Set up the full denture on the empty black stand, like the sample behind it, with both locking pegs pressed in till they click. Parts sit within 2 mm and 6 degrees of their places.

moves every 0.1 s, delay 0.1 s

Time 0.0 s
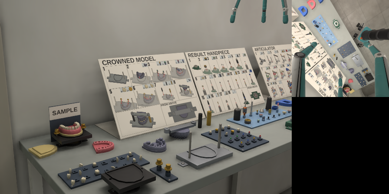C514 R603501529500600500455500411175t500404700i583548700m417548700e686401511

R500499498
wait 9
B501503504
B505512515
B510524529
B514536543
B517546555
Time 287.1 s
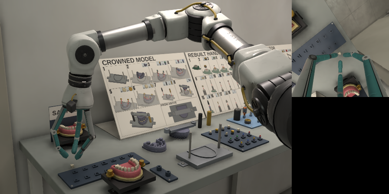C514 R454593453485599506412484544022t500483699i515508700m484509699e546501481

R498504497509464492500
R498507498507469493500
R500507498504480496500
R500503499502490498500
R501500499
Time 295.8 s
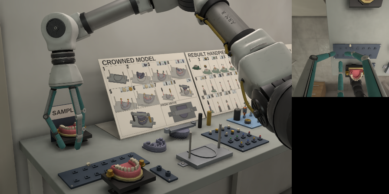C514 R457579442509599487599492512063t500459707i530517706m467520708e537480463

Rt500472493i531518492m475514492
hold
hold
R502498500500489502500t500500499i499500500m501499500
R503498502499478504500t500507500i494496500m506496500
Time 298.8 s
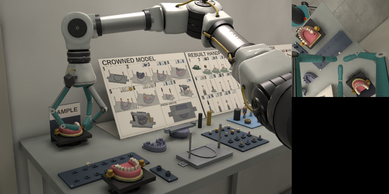C514 R463579451502600497416503555021t500483667i515508667m485509667e547500481

R504499503501465502500
R504498503501465501500
R504498503501467501500
R503498502501477501500
R502499500501488501500
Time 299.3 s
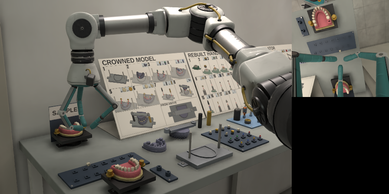C514 R464579453501600499400501507022t500482667i515509668m485509668e549503483

hold
hold
hold
hold
hold
R501513499
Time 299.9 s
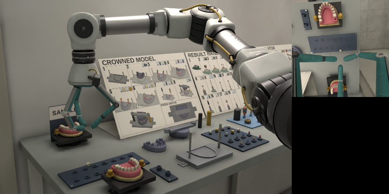C514 R465579453500600500400500496022t500482667i515509668m485509668e549504483

R501528499
R501540499
R501543500
R502543499
R502541499
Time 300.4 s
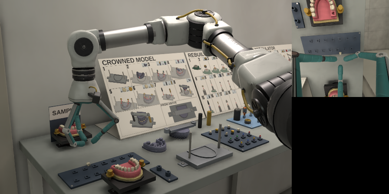C514 R464592453500600500400500497022t500482667i515509668m485509668e548507484

R502529499
hold
R501503499
hold
hold
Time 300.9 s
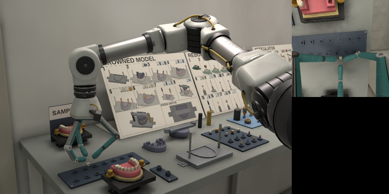C514 R465602453500600500400500497022t500482667i515509668m485509668e547510485

R501503499500498500500
R501507499500497500500
R500511499
R500511499
R501509499
R501506500
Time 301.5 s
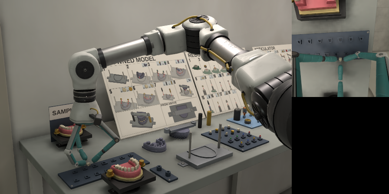C514 R464605453500600500400500494022t500482667i515509668m485509668e546511485

hold
R501501499
hold
Rt500499501
hold
Ri500501501
Rt500504501i496498501m504497500
hold
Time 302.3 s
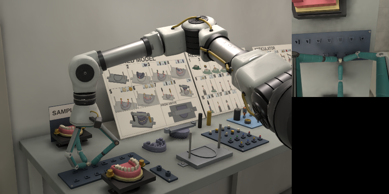C514 R464607453500600500400500494021t500483667i515508667m485509668e545512485

Rt500505500i496498500m504497500
Rt500505500i495498500m504498500
Rt500505500i495498500m504498500
Rt500500501i499500500m501500500
Rt500501498i498498497m503498497
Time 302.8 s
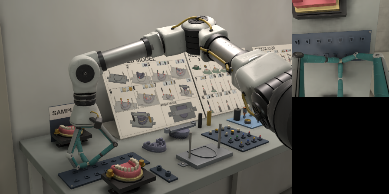C514 R464607453500600500400500494008t500490668i510506668m491505668e545512485

hold
Rm502498498
Ri498498499
hold
hold
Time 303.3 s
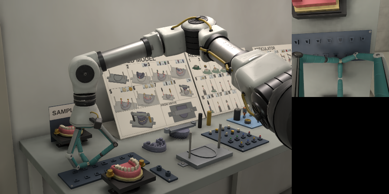C514 R464607453500600500400500494008t500490666i510506667m491504667e545512485

R501495499
R501492499
R501486499
R501482499500502500500t500502500m502500500
R500482498500512500500
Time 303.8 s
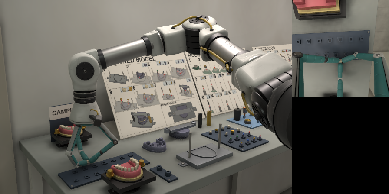C514 R464605453500600500400500494008t500490666i510506667m491504667e546511485

R500486496500523500500
R499491495501535500500
R498494493501542500500
R498497493500547500500
R497498493500549500500e493493495
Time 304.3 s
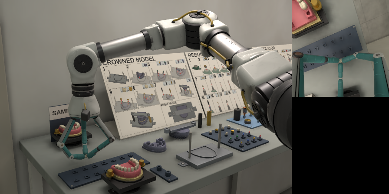C514 R463600452500600500406500534008t500490667i509506667m492505667e545507483

R498499493500550500500
R497499492500550500500
R497498492500550500500
R498498493500551500500
R497498493500551501500
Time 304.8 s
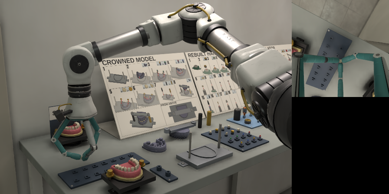C514 R462600449501600500452500588008t500490667i509506667m492505667e542503481

R498498493500551501500
R497498492500550501500
R498498493500550500500t500503498i499498499m500499499
R497499493500550500500
R498499493500551500500
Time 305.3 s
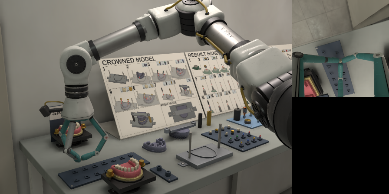C514 R460600447500600500523500597008t500490667i510506667m492505667e540497477

R497499492500551500500
R498498492500551500500
R497499493500550500500
R498499493500549500500
R498501493500545500500
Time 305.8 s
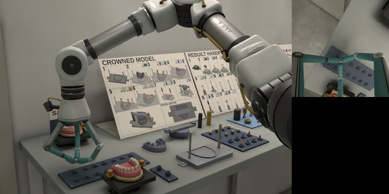C514 R459600444500600500583500556008t500491666i510506667m492505667e536490471

R498503494500540500500
R499508495500529500500
R500512497500518501500
R501510498500509500500
Rt500502499m500499501
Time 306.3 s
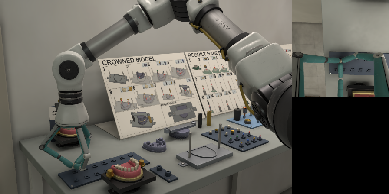C514 R458604442500600500599500513008t500491666i510506667m492505667e533486467

hold
hold
Ri497499499m503499498
Rt500500501i498500500
Rt500503502i497499502m504498501
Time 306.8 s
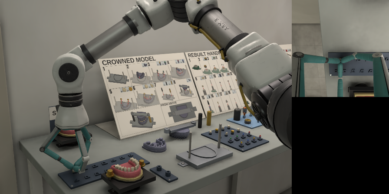C514 R458605442500600500599500511003t500492666i507504666m493504666e532487466

Ri497499502
R501499500t500504501i497498501m503498501
Rt500501499i499499499m501499499
Rt500503498i497498498m503498498
Rm503498497
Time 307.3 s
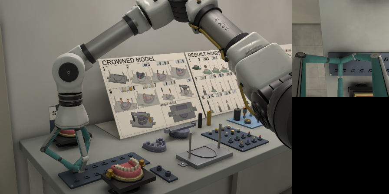C514 R458604442500600500599500511000t500494668i506503667m495503668e532487466

Rm504498498
hold
hold
Rt500502499i498499499m502499499
Rt500497499i503502500m497502499
Rt500491500i508505500m492505500
